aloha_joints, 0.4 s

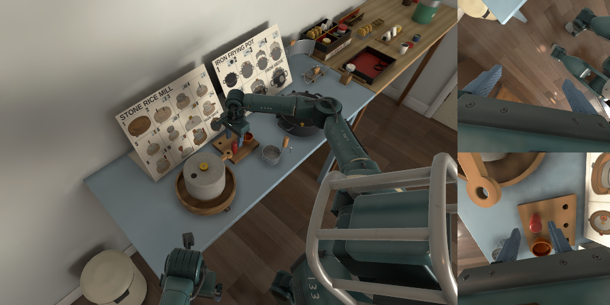R joints 85 59 -90 73 -90 86 123, 517 -431 107, -1 1 -100, 95 -32 -1, 50. L joints 125 42 -112 122 -67 80 0, 360 147 233, 0 1 -100, -95 -30 0, 110. Torso joints 429. Base. Camera 214 267 1032, 25 -55 -80, -90 -44 1
[2.178, 0.732, -1.948, 2.123, -1.168, 1.400, 0.008, 1.00, 1.490, 1.037, -1.573, 1.282, -1.579, 1.500, 2.145, 0.45, 0.429, 0.000, 0.000, 0.000]

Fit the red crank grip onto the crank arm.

[2.178, 0.732, -1.948, 2.124, -1.168, 1.400, 0.008, 1.00, 1.425, 1.029, -1.587, 1.266, -1.604, 1.421, 2.155, 0.45, 0.429, 0.000, 0.000, 0.000]
